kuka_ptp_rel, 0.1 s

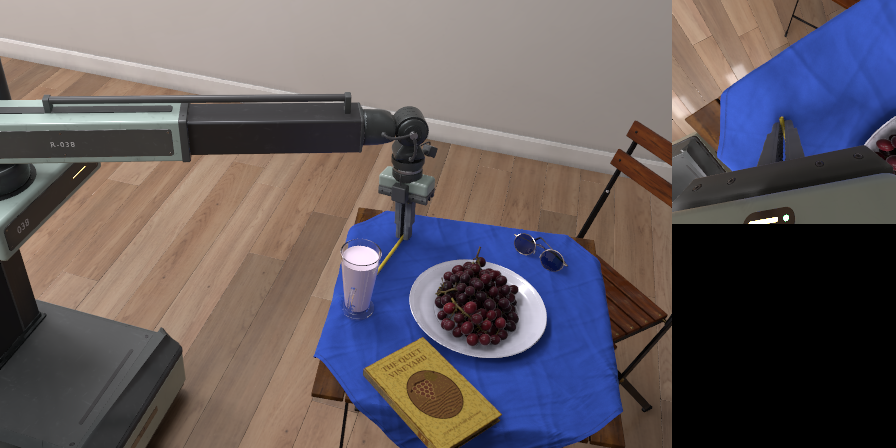R joints -22 319 -7 -88 -57, 845 293 717, 7 -9 -99, 98 -19 9, 7. Torso joints 471. Camera 1030 -951 1743, -21 75 -63, 95 29 4

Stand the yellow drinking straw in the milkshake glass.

PTP_REL {A1 -0.55, A2 -14.1, A3 -2.19, A4 3.03, A5 2.35}
GRIP(8.1)
